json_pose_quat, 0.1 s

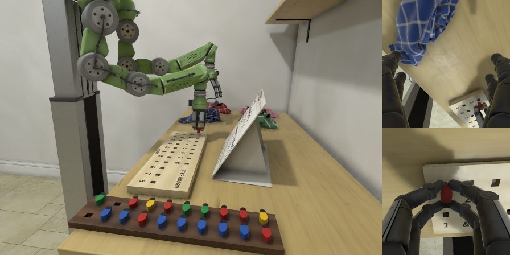R 454 8 67, -1 -2 -100, -18 -98 2, 3, tips 19 -9 146, 18 10 146, -18 11 146, -18 -11 146. L 520 313 188, 0 0 -100, 73 -68 0, 126, tips 18 74 147, 18 -74 147, -18 -74 147, -18 74 147. Base. Camera 406 -1120 379, 1 96 -27, 100 0 1
{"right": {"position": [0.454, 0.008, 0.067], "rotation": [0.008, 0.996, -0.093, -0.003], "gripper": 0.003, "thumb": [0.019, -0.009, 0.146], "index": [0.018, 0.010, 0.146], "middle": [-0.018, 0.011, 0.146], "ring": [-0.018, -0.011, 0.146]}, "left": {"position": [0.520, 0.313, 0.188], "rotation": [0.002, 0.917, 0.398, 0.001], "gripper": 0.126, "thumb": [0.018, 0.074, 0.147], "index": [0.018, -0.074, 0.147], "middle": [-0.018, -0.074, 0.147], "ring": [-0.018, 0.074, 0.147]}, "base": [0.000, 0.000, 0.000]}

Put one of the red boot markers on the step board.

{"right": {"position": [0.455, 0.013, 0.060], "rotation": [0.001, 0.996, -0.085, 0.000], "gripper": 0.000, "thumb": [0.019, 0.001, 0.142], "index": [0.018, -0.006, 0.139], "middle": [-0.018, -0.005, 0.139], "ring": [-0.018, 0.004, 0.139]}}
